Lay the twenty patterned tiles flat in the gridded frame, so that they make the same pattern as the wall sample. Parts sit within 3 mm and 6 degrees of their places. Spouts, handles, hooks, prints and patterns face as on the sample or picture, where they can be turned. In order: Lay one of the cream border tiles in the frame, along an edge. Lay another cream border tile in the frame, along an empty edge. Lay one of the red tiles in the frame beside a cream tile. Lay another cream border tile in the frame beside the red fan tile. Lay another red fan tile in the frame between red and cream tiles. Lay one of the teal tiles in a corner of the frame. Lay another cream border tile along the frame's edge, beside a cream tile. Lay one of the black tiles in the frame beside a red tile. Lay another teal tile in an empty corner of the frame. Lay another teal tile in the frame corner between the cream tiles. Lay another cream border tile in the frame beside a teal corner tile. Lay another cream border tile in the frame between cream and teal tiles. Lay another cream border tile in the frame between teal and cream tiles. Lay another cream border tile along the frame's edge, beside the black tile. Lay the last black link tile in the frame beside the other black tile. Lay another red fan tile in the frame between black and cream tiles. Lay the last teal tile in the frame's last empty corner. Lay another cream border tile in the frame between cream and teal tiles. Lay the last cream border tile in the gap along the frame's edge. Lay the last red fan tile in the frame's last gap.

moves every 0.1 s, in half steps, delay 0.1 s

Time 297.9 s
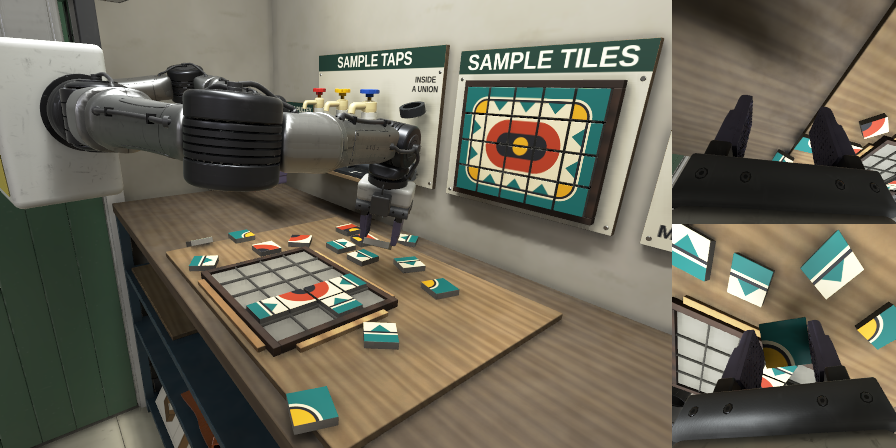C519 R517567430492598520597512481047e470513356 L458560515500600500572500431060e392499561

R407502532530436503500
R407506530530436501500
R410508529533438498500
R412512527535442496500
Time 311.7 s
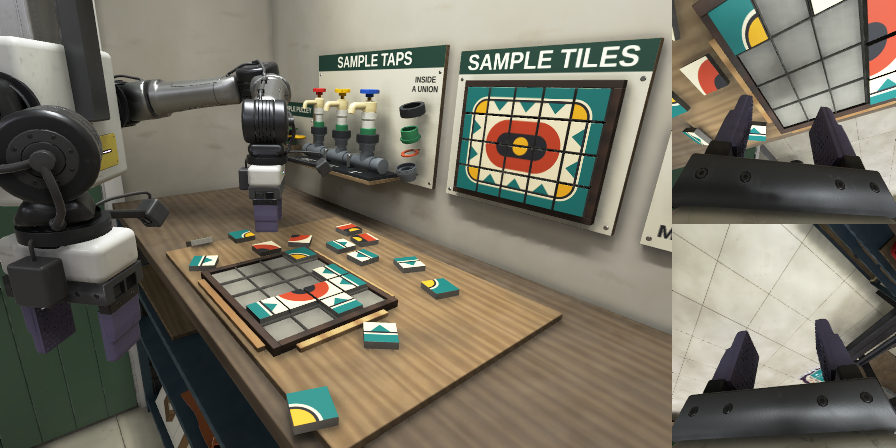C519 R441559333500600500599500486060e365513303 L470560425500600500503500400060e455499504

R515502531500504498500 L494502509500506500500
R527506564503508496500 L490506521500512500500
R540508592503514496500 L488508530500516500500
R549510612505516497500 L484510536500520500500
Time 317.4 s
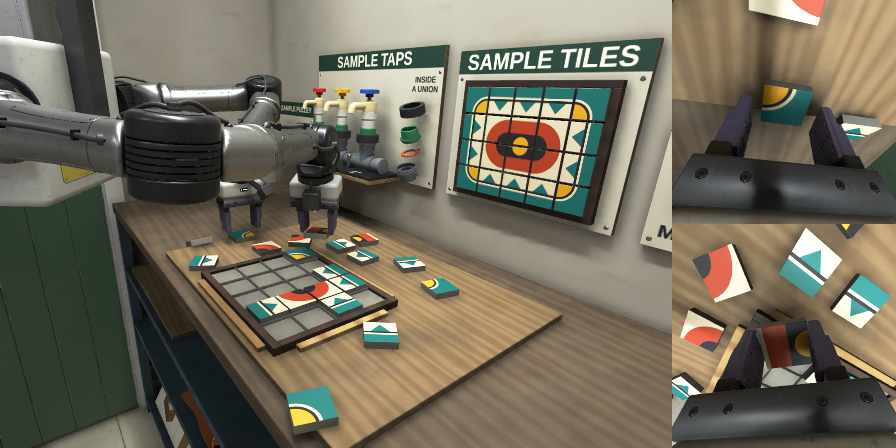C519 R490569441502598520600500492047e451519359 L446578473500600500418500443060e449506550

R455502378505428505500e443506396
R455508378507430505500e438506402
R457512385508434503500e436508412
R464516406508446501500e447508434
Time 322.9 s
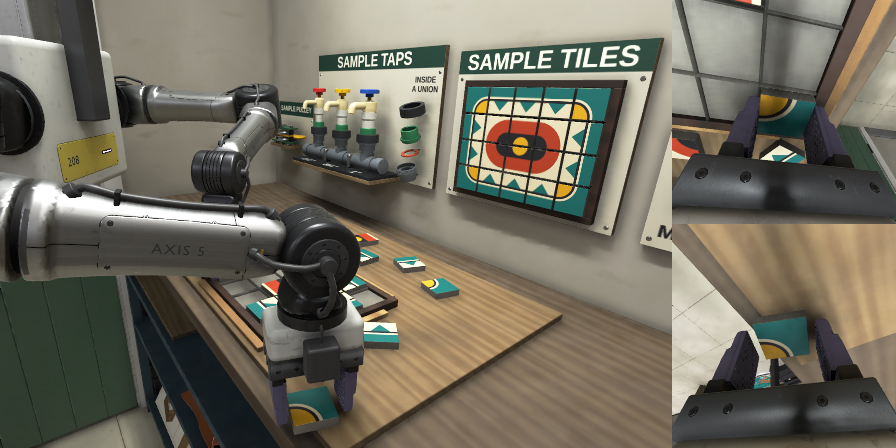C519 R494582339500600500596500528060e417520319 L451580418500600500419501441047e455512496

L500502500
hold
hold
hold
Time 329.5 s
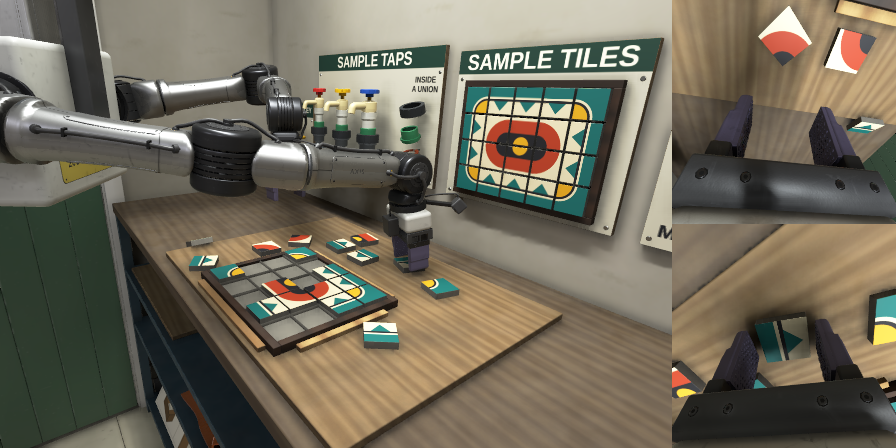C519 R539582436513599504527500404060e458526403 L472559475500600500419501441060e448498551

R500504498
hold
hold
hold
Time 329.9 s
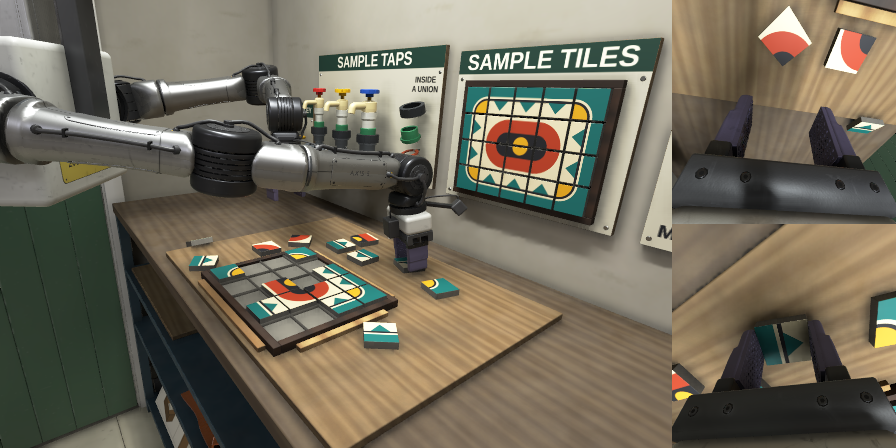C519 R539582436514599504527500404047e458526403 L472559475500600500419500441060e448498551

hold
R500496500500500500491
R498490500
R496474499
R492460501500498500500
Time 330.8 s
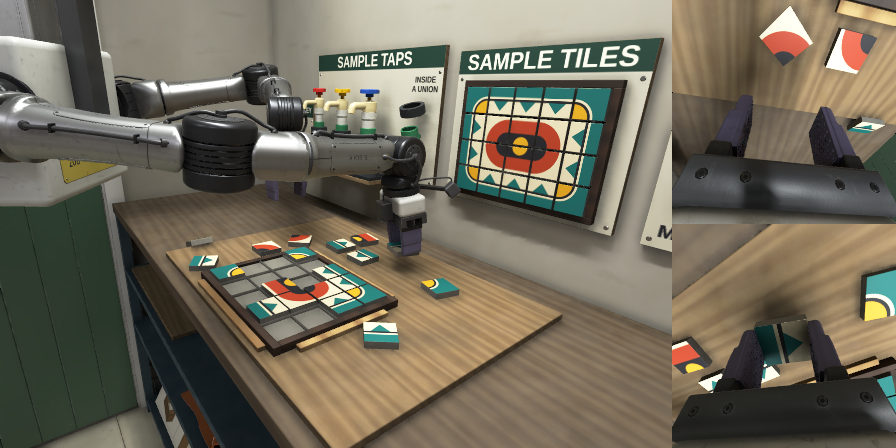C519 R532572436514599504531499405047e458520384 L473559475500600500419501441060e448498551

R397498496502484502500
R397500498500484502500
R397500496500484502500
R397502496500484502500
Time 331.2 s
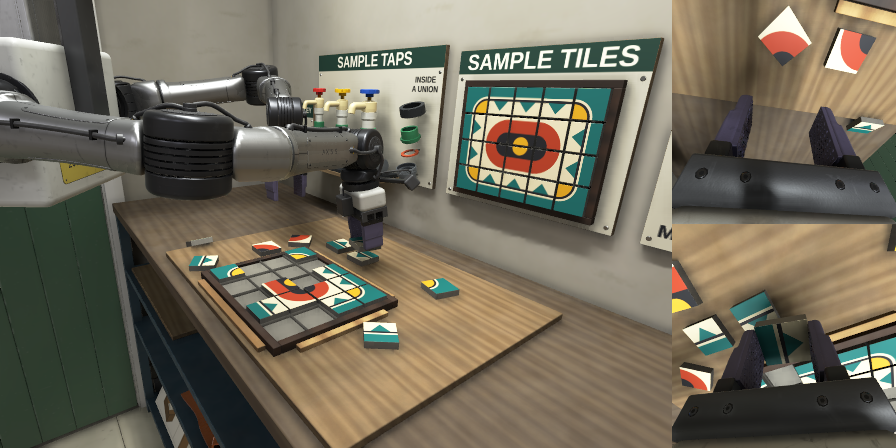C519 R511571435513599505541499409047e454519366 L472559475500600500419500441060e448498551

R397502496500484502500e478496443
R397502496500484502500e479496449
R399504496502484502500e479500456
R405510497502484502500e482504464
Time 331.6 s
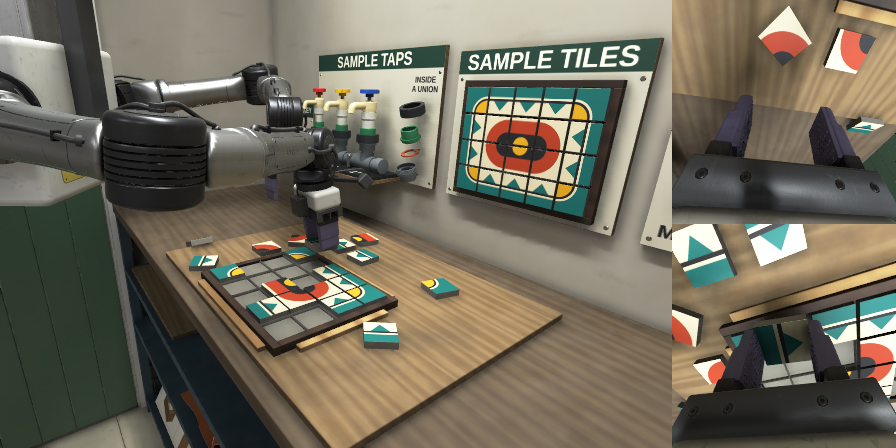C519 R489571434513599507551499414047e450519356 L472560475500600500419500441060e448498551

R421514498500486500500
R441518498500490500500
R467518500
R486516500
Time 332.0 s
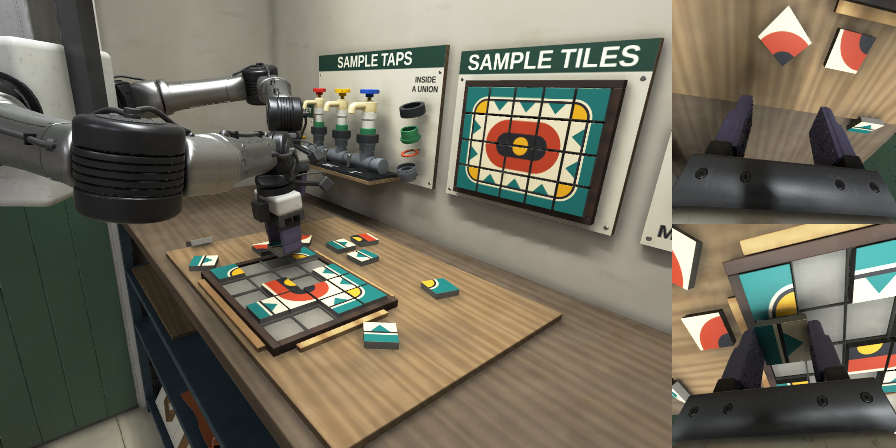C519 R474574434512599508559500419047e447520351 L472560475500600500419500441060e448498551

hold
R500502500
hold
hold
R500508500500498500500
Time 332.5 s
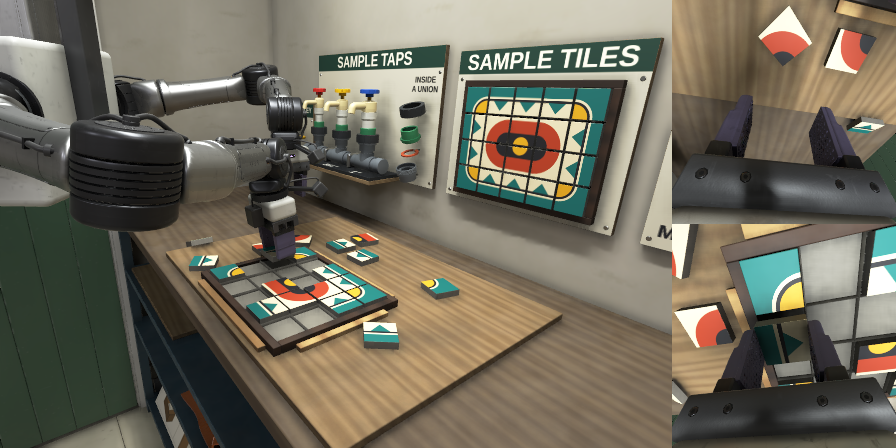C519 R473576434512599508559500419047e447521351 L472559475500600500419501441060e448498551

R500516500
R498518500
R498514500
R500510500
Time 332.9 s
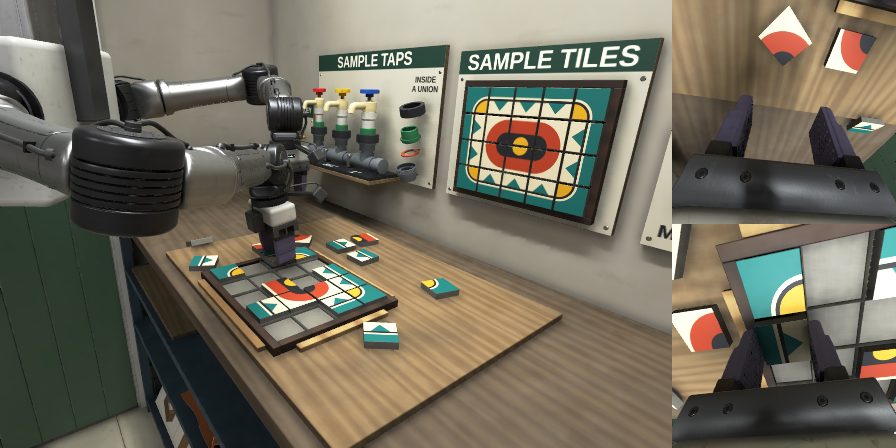C519 R473579434511599508559500420047e447523351 L472559475500600500419501441060e448498551

R500506500498500500510
R500504502498500500507
hold
R500502500
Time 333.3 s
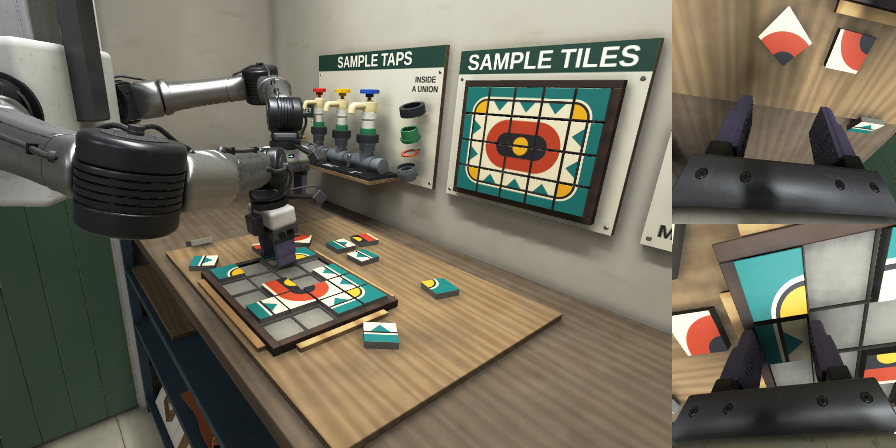C519 R473580434512599508559499420057e447523352 L472559475500600500419501441060e448498551

hold
hold
hold
R500496500
R500492500
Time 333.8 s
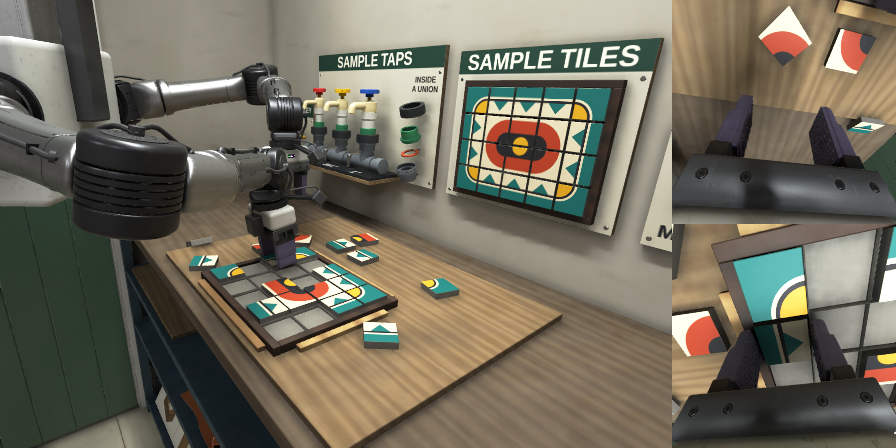C519 R473580434512599508559499420054e447523352 L472559475500600500419501441060e448498551

R498478502
R493466505500500500506
R475462516496500501500
R456464529490502500500
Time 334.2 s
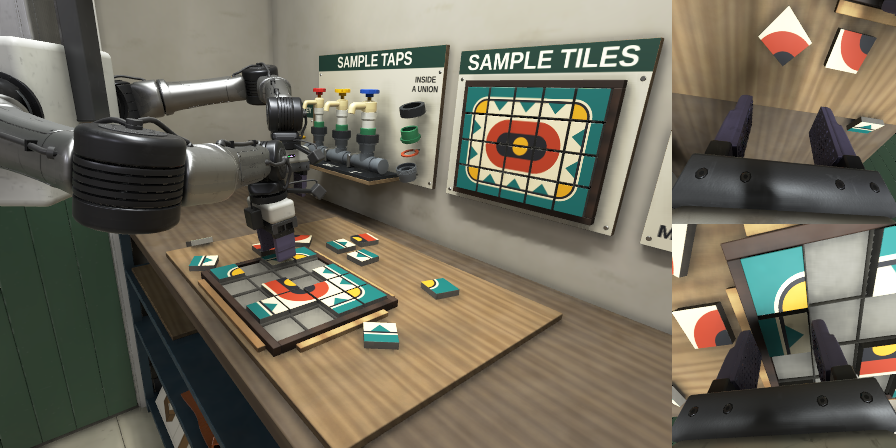C519 R472575434512599507559499419054e448521353 L472559475500600500419500441060e448498551

R433476543486502498500
R418488552482504497500e533480567
R411496555480504497500
R409498557480502497500
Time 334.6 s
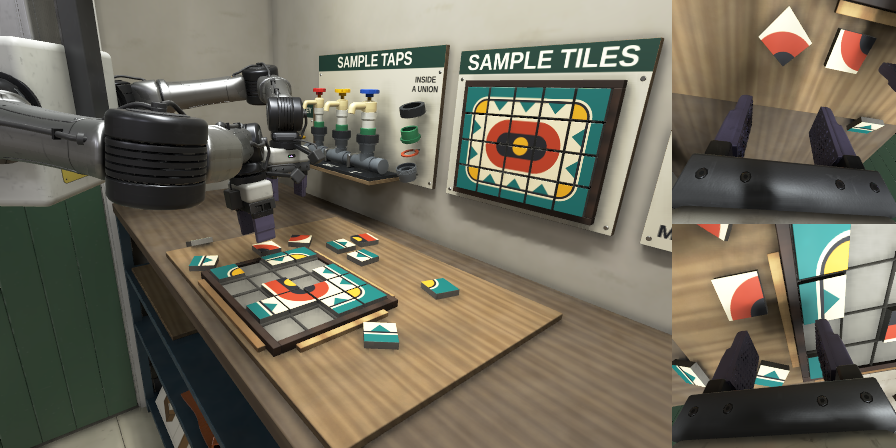C519 R457570444513599496557489419060e454517367 L472560475500600500419500441060e448498551

R409500557482502499500
R409500557482504499500
R409504557482504497500e516484627
R413508554482502497500e507468631
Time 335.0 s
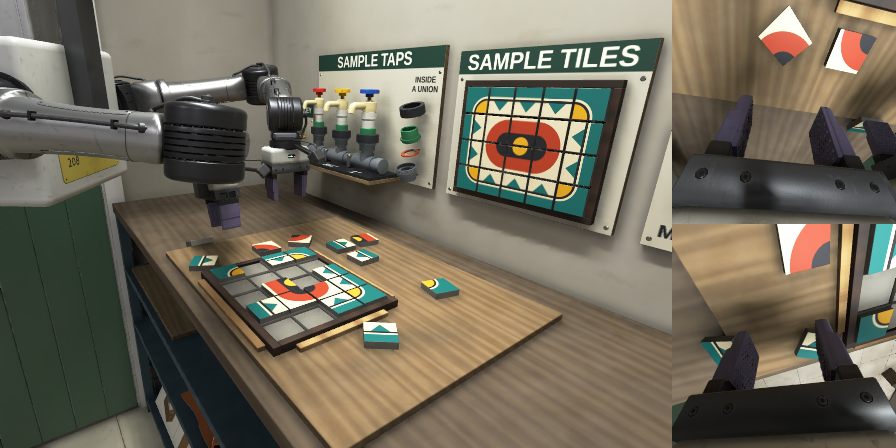C519 R438570456515597482555477420060e459516391 L472559475500600500419500441060e448498551

R429512544484502497500e501480608
R448514531490502500500e496488582
R471516517494502501500e496486548
R489512506e495482528
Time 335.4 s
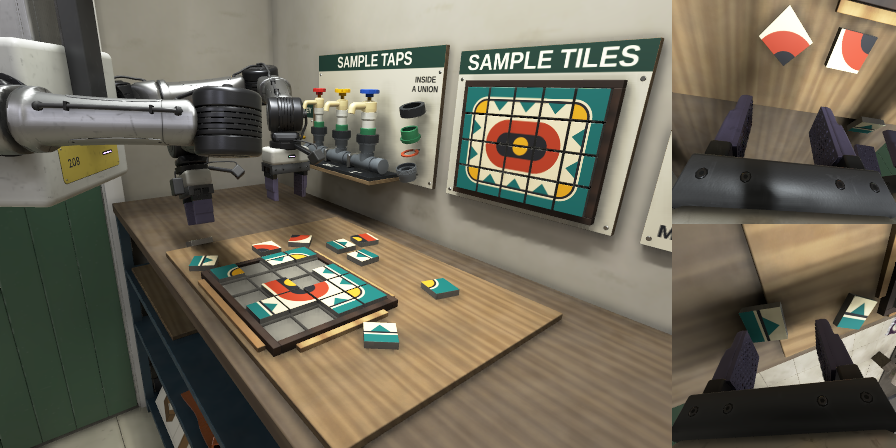C519 R424573464516595473554468422060e459512410 L472559475500600500419500441060e448498551

R498508502
hold
hold
hold
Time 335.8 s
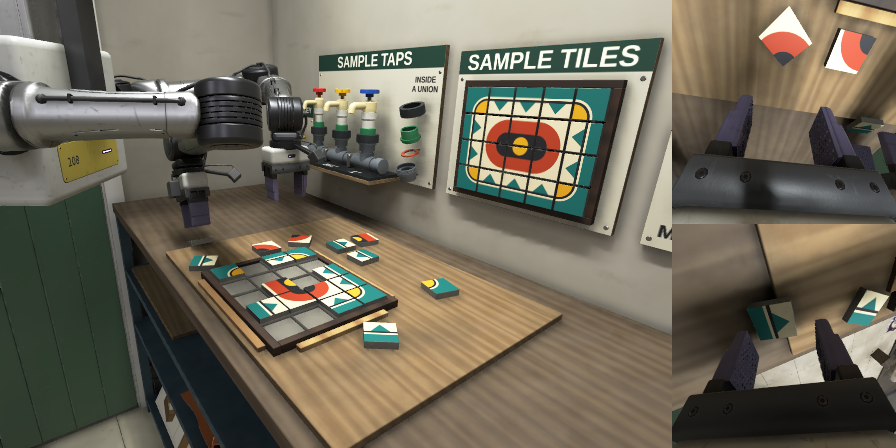C519 R423575465516595472553468422060e458511411 L472560475500600500419501441060e448498551

R502512500500500498500 L503500496
R502526500500498498500 L507502495
R500532500 L514506490
R500530498 L521508485
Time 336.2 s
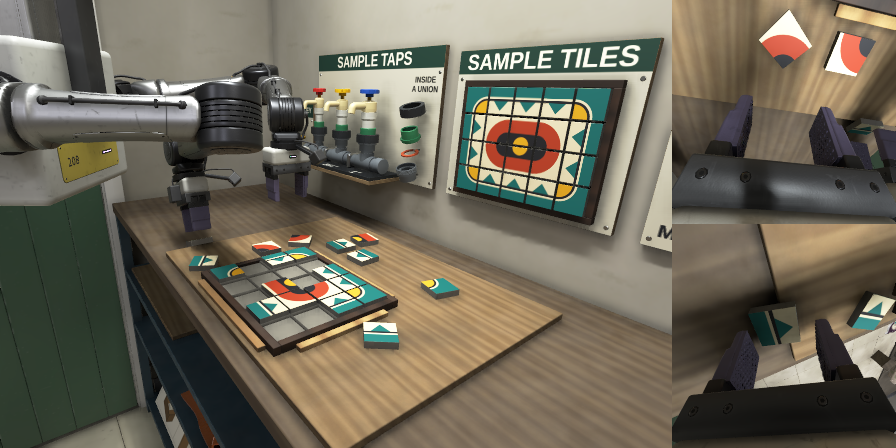C519 R423579465517594472554467422060e458513412 L474560474500600500419500441060e448499550

R500524498 L526508478
R500518500 L529508477500498500500
R500510500 L530510479
R500506500500500500479 L530510481
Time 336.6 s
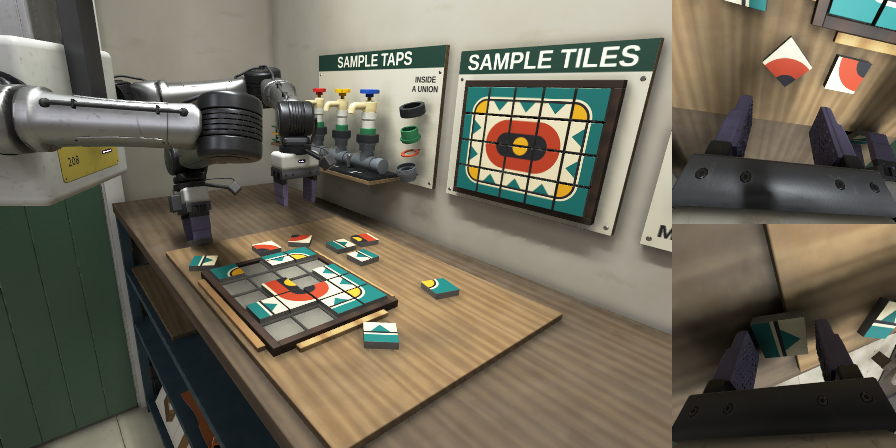C519 R424583465517594472554467422060e458516412 L480562470500600500420500441060e451501544

R500504500 L530510479
L530510477
L530510479
L528508479
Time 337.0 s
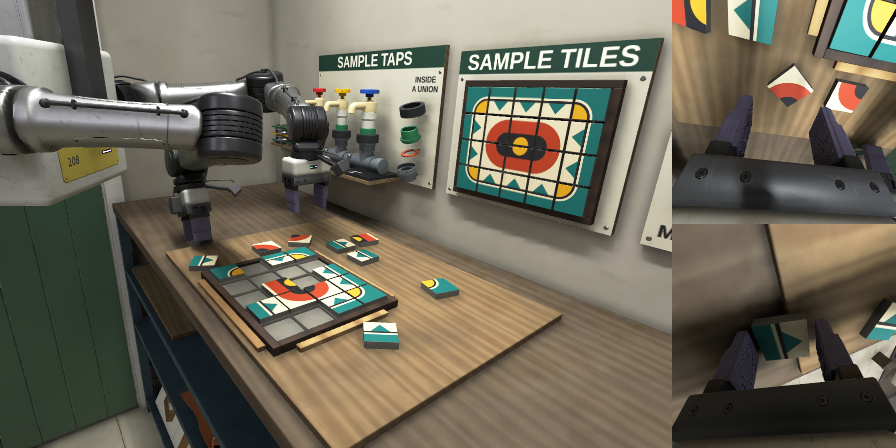C519 R424583464517594472554467422054e458516412 L486564465500600500420500441060e453503538

L528508479
L530510479498498500500
R500496500 L530510479
R500488500500500500491 L530510479
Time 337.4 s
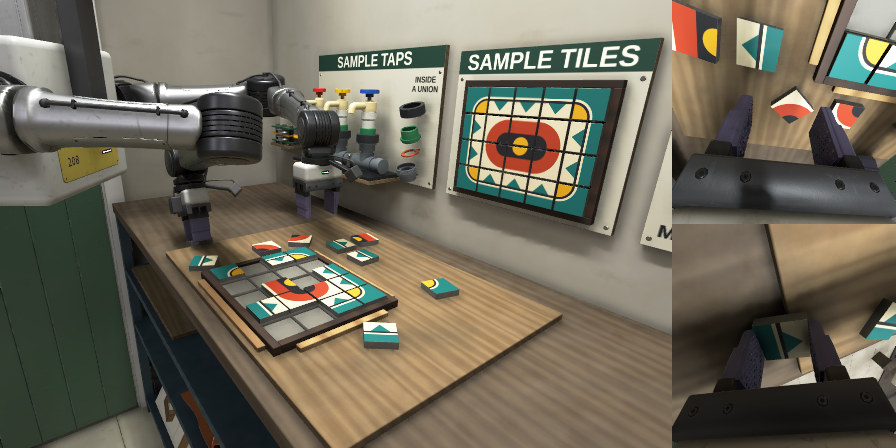C519 R424583465517594472554467422047e458516412 L493566461500600500420500440060e455506532

R502470498 L528510479
R507452493502500500500 L530510479e507506463
R520444479504500503500 L530510479e504504464
R535448464507500505500 L530508477
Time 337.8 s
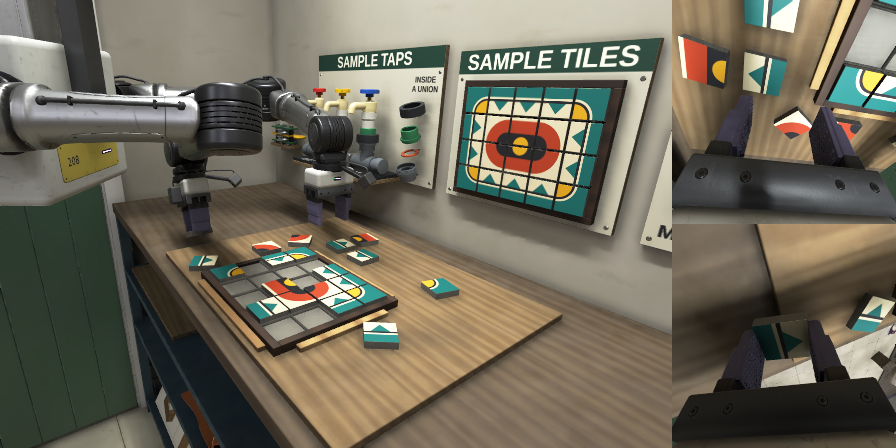C519 R425575463517595474554469422047e459510407 L499568456500600500420500440060e456507524

R552466446511500508500 L529510477500498500500
R564484434513498508500 L529508477
R570496427513498508500 L530510477
R572500427515498509500 L530510479
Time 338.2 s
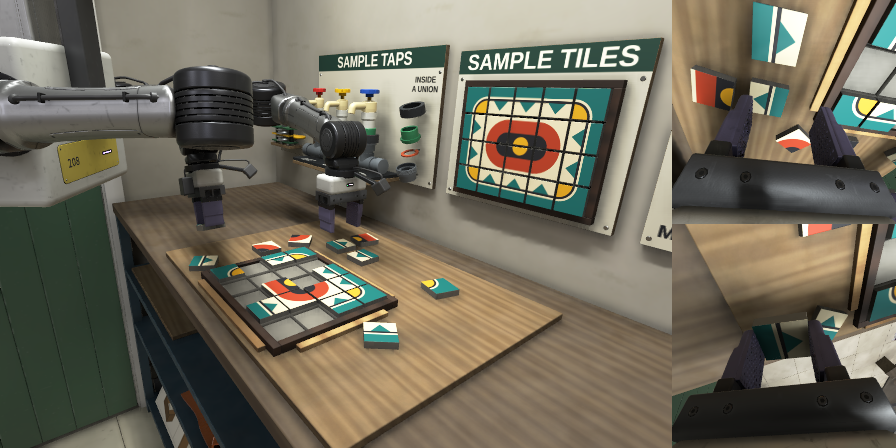C519 R438570450511598482556479420047e458508382 L505570451500600500421500439060e456510516

R571500429515498509500e469502375 L528510479
R571502429515498509500e463500386 L528510479
R569506429515500509500 L528512479
R567510431513500508500 L528516481500498500500
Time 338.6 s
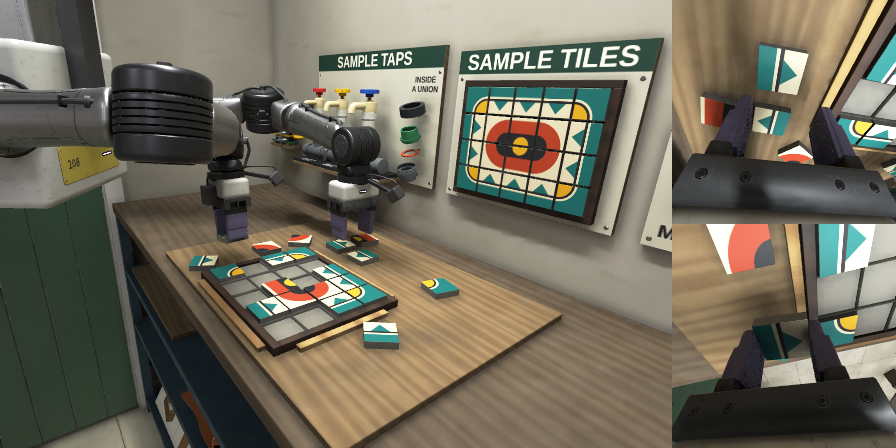C519 R453570435504600493558492419047e451509358 L511572447500600500421500439060e456513506

R555518443511498508500 L523524484
R540520460507498505500 L516524489
R522522480506500501500 L509522495
R510520492502500500500 L504516499
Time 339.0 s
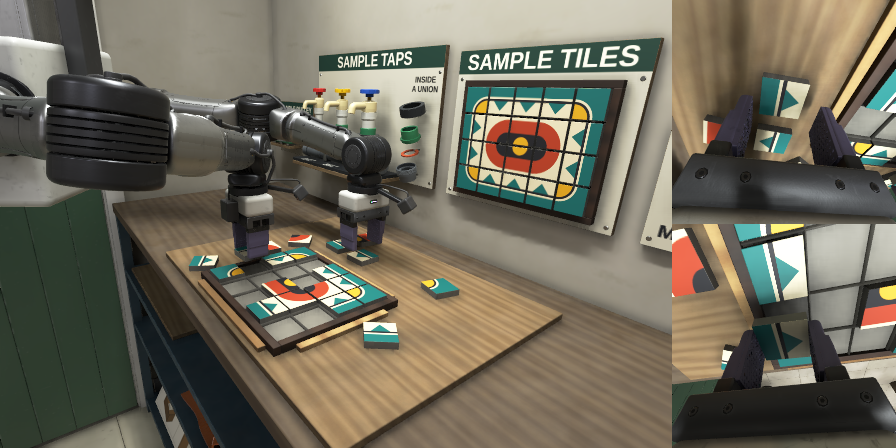C519 R462574425500600500559500419047e445512347 L515577444499600499421499439060e455518498

L502508500
hold
R500500500
hold
R500502502 L500502500
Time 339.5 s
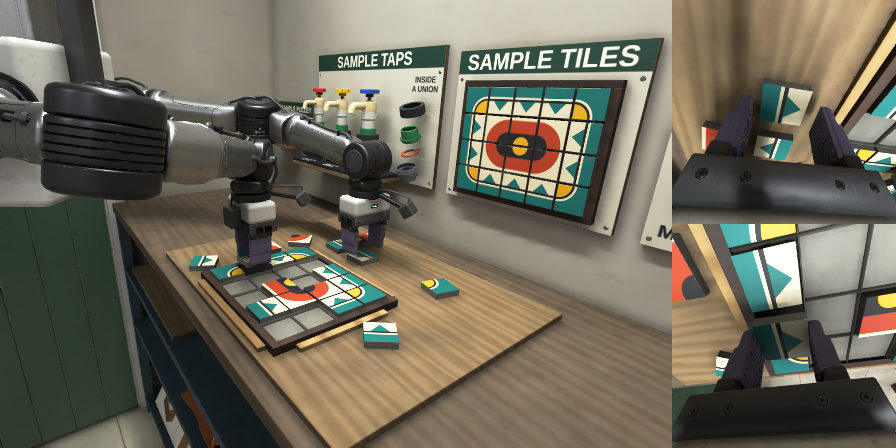C519 R462576425500600500559500419047e445513347 L515578444500600500421499439060e455519498

R500510502 L500508500
R498518500 L500516500500500498500
R498518500 L500516500
R498514502 L500514500
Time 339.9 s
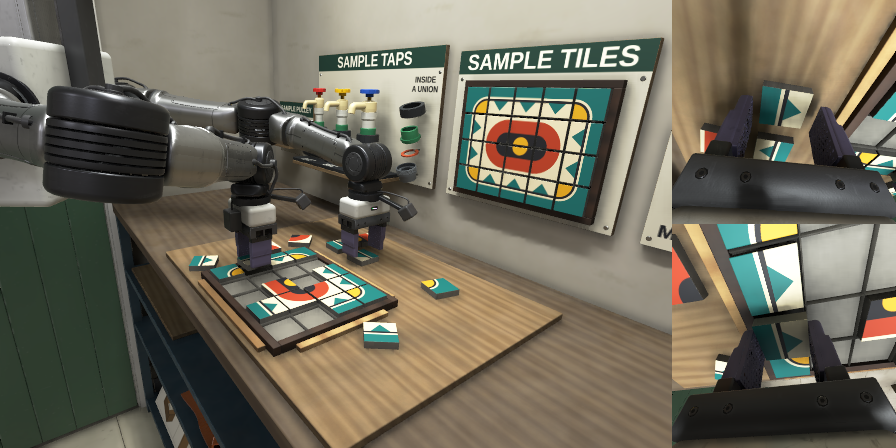C519 R462578425500600500559500419047e445515347 L515580444500600500421500439060e455520498

R500508502 L502510498
R500506500500500502510 L502506500502500500479
R500504500500500502507 L500504500
L500504500500500500500
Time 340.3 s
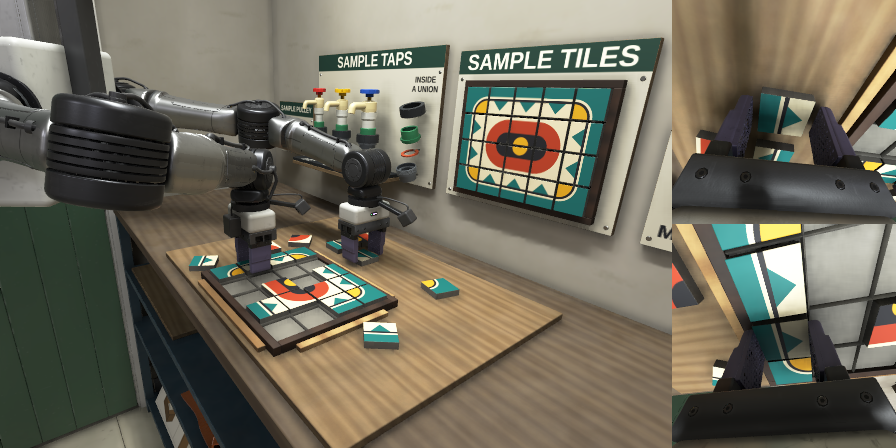C519 R462580425499600499559500419047e446516348 L515582444500600500421500439060e454521496

hold
hold
R500502500
hold
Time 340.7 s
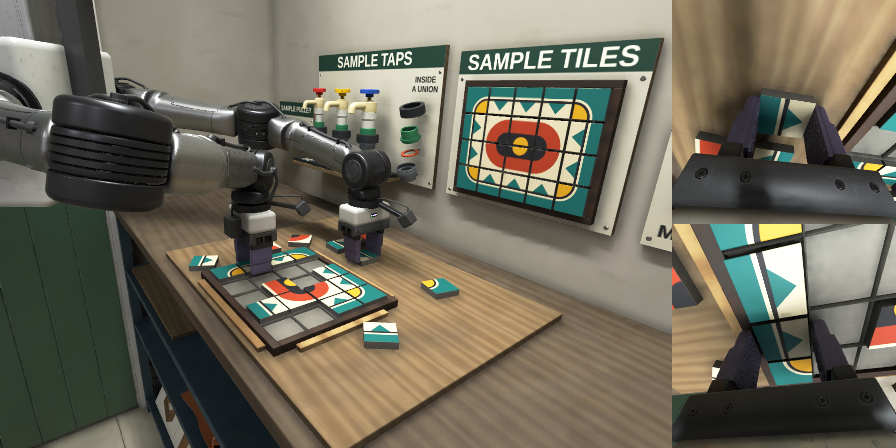C519 R462580426499600499559500419054e446516348 L515583444500600500421500439047e454521496

R500498500 L500496500500500500491
R500494502500502498500 L498490500
R495486503500504498500 L494478497
R483480505500510500506 L483466491
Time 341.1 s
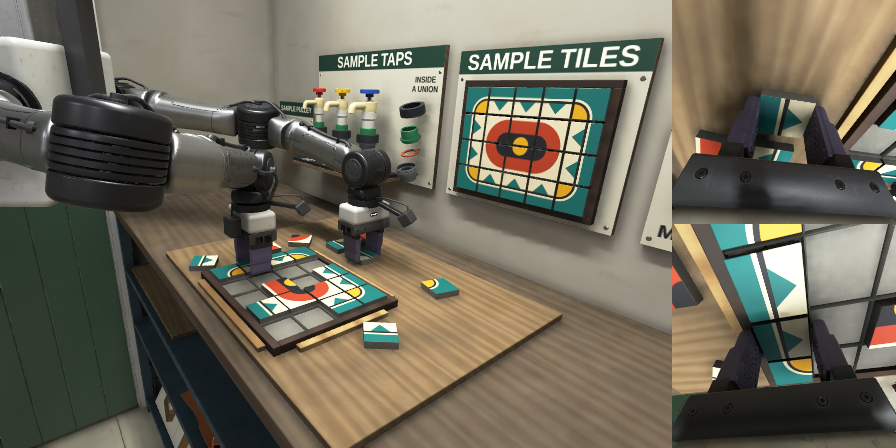C519 R462580426500600500558500419054e446515348 L515581444500600500421500439047e455520498

R444478517500532500500e503488505 L446462470500502500500e507458528
R405482530500554500500e510492514 L409468449500504500500
R388494535500564500500 L394486443500504502500
R397504530500560500500 L400502448500504502500
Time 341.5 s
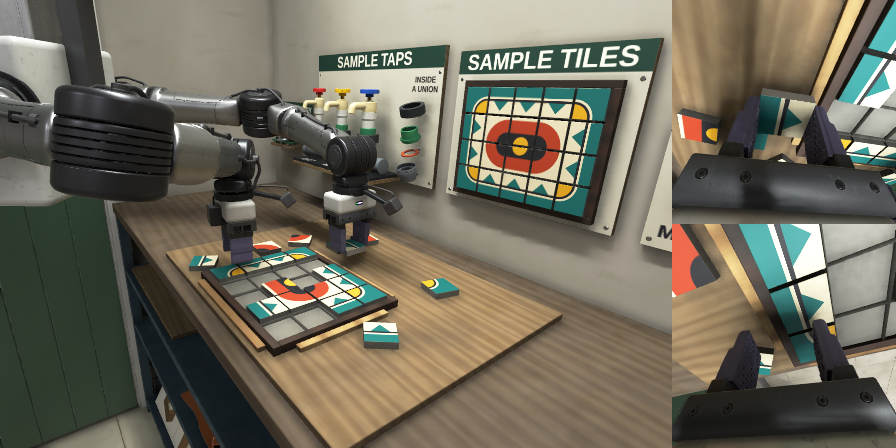C519 R448576430500600500534500406060e447515351 L502574437501600500420501440047e456513503

R433506521500540500500 L435508464
R472506509500518500500 L473508483
hold
R500500500
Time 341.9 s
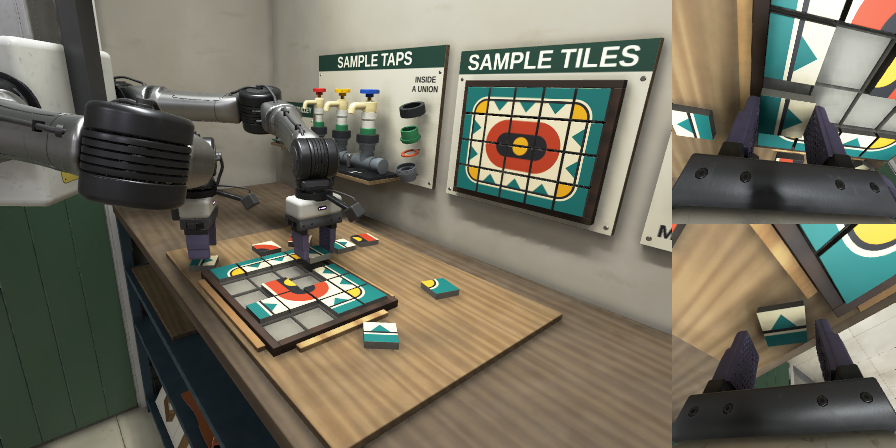C519 R436577434500600500511500401060e449517354 L490576430500600500419501441047e456513502

hold
hold
R502512500 L498510498
R502524500502502500500 L500518498
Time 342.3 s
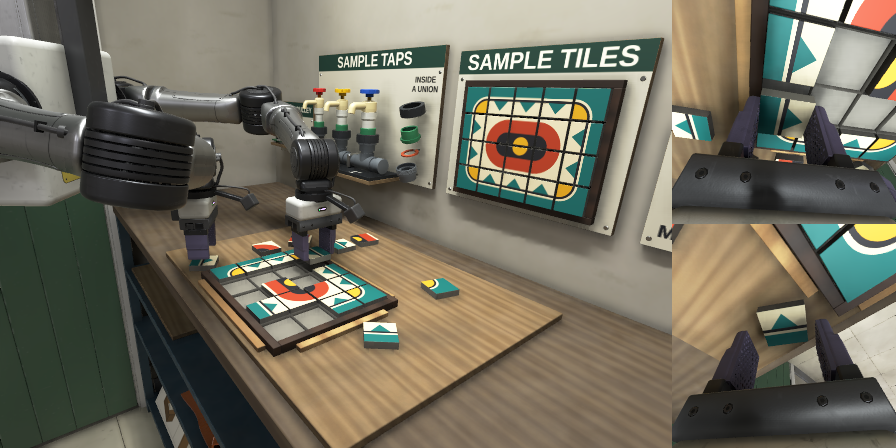C519 R436577434500600500511500401060e449518354 L490576430500600500419500441047e456513502

R500526500 L500518500
R498518500 L500514502
R500510500 L502510502
R502506500500500500479 L502506500500500500510
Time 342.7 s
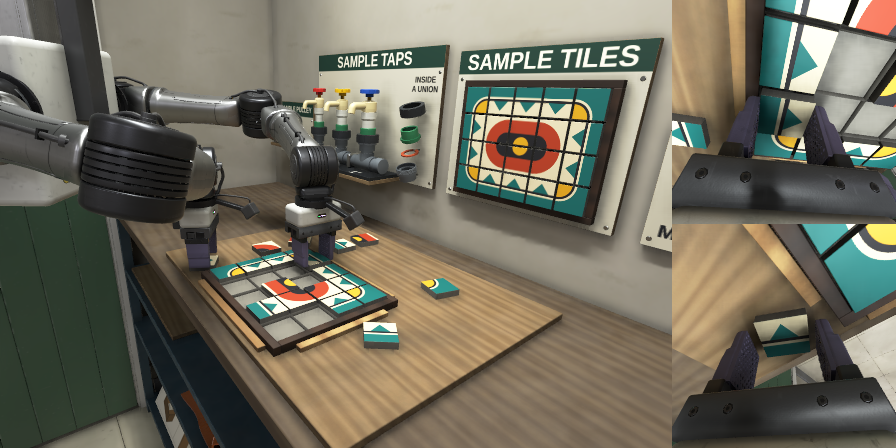C519 R436582434500600500510500400060e449521354 L490579430500600500419500441047e456515502

L502508500500500500507
R500502500
hold
hold
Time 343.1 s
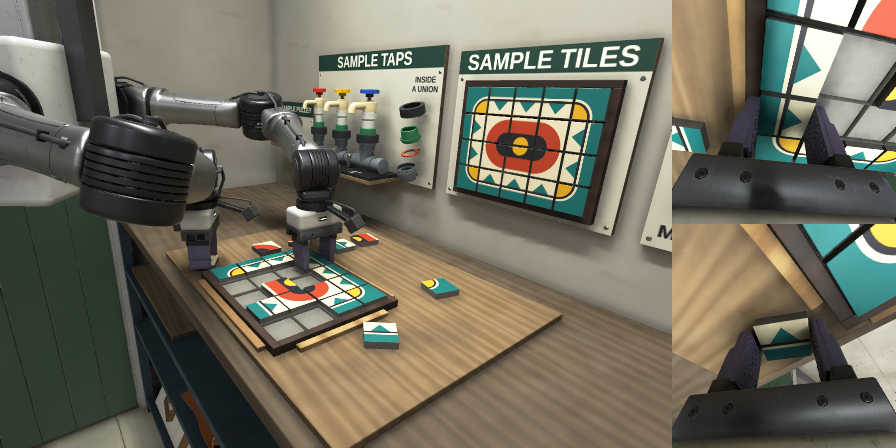C519 R436582434500600500510500400048e449521354 L491581430500600500419500441054e456516502

hold
hold
R500498500500500500491
R500492498 L500496502
R503476496500498500500 L498486502
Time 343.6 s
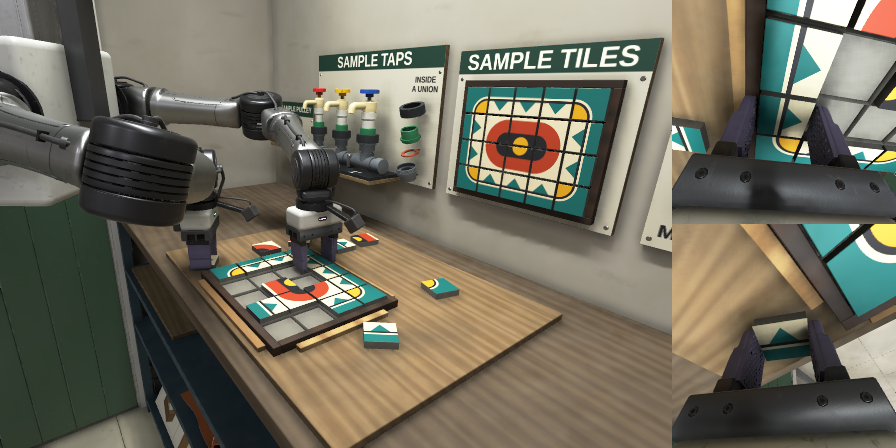C519 R436582434500600500510500400047e449521354 L491580430500600500419500441054e456516502

R505462493500496500500 L495478505500500500506
R520456477500490500500 L483474513
R534460459500484500500e490480478 L471476525e504472537
R551472440500476500500e462466438 L455484539
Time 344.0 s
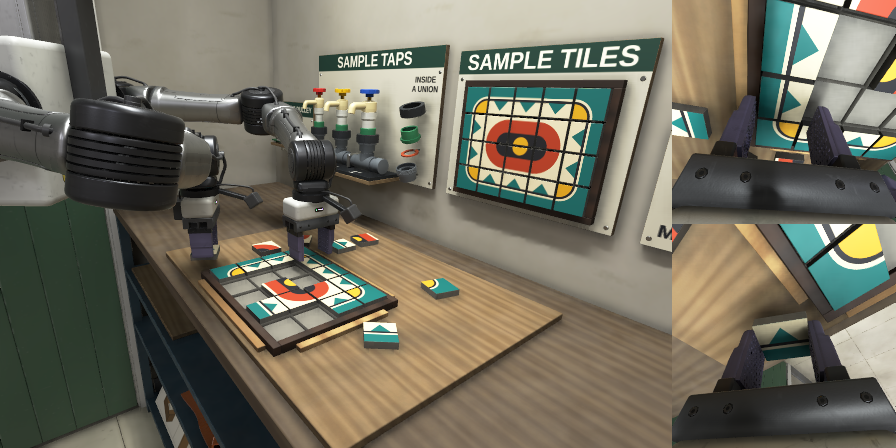C519 R440573429500600500517500401047e446515348 L487575433500600500419500441060e456512507

R564488424500470500500e452472426 L445494549
R574496416500466500500 L440498554500502502500
R572500415500464500500 L438500554
R570502417500464500500 L440502554
